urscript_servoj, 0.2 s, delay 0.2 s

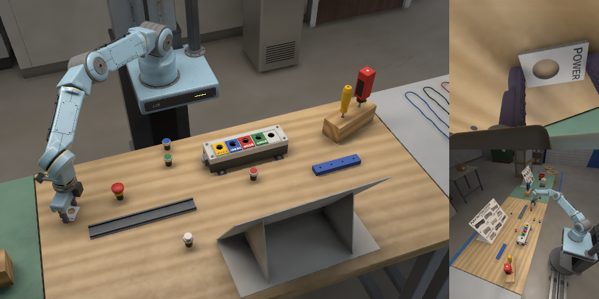R joints 45 68 28 47 -51 83 -109, 630 -405 14, 0 0 -100, 88 -47 0, 53. Torso joints 508. Base. Camera 1671 -256 1170, -67 22 -70, 33 95 -2
servoj([0.7831, 1.1923, 0.4839, 0.8204, -0.8988, 1.4412, -1.9059])
rq_move(68)
set_torso([0.508])
set_base([0.000, 0.000, 0.0000])

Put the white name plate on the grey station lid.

servoj([0.7809, 1.1593, 0.4797, 0.8212, -0.8963, 1.4776, -1.9229])
rq_move(101)
